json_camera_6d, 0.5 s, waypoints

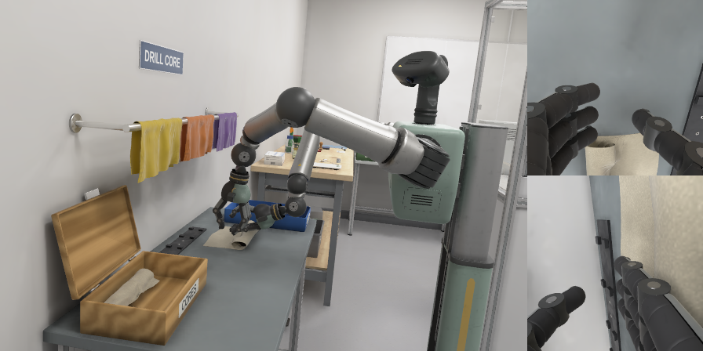R -100 181 1709, -92 30 26, 33 94 9, 28, tips 0 -37 143, 23 8 155, 0 9 155, -23 9 156. L -108 161 1462, -20 96 20, -96 -23 17, 31, tips 0 25 145, 23 -23 147, 0 -23 146, -23 -23 146. Base. Camera 534, 7 -98 -17
{"right": {"position": [-0.100, 0.181, 1.709], "rotation": [0.215, -0.164, 0.963, 0.333, 0.939, 0.086], "gripper": 0.028, "thumb": [0.000, -0.037, 0.143], "index": [0.023, 0.008, 0.155], "middle": [0.000, 0.009, 0.155], "ring": [-0.023, 0.009, 0.156]}, "left": {"position": [-0.108, 0.161, 1.462], "rotation": [-0.210, 0.154, -0.965, -0.957, -0.232, 0.172], "gripper": 0.031, "thumb": [0.000, 0.025, 0.145], "index": [0.023, -0.023, 0.147], "middle": [0.000, -0.023, 0.146], "ring": [-0.023, -0.023, 0.146]}, "base": [0.000, 0.000, 0.000]}

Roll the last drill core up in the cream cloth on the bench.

{"right": {"position": [-0.100, 0.181, 1.710], "rotation": [0.215, -0.164, 0.963, 0.334, 0.939, 0.085], "gripper": 0.033, "thumb": [0.000, -0.036, 0.142], "index": [0.023, 0.009, 0.155], "middle": [0.000, 0.016, 0.157], "ring": [-0.023, 0.009, 0.156]}, "left": {"position": [-0.108, 0.161, 1.462], "rotation": [-0.210, 0.154, -0.965, -0.957, -0.232, 0.172], "gripper": 0.031, "thumb": [0.000, 0.025, 0.145], "index": [0.023, -0.023, 0.147], "middle": [0.000, -0.024, 0.146], "ring": [-0.023, -0.024, 0.147]}, "base": [0.000, 0.000, 0.000]}
